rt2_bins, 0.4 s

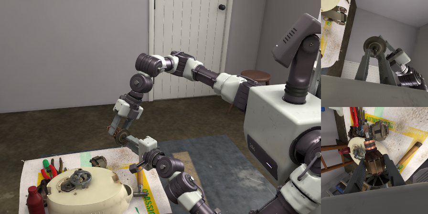R 567 -318 212, 48 12 -87, -76 -44 -48, 46. L 527 -255 217, 49 -87 0, 1 0 100, 22. Camera 657 718 828, -23 -87 -43, -97 24 2

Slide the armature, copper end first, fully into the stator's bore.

0 128 128 128 128 128 128 165 137 113 128 128 128 128 200
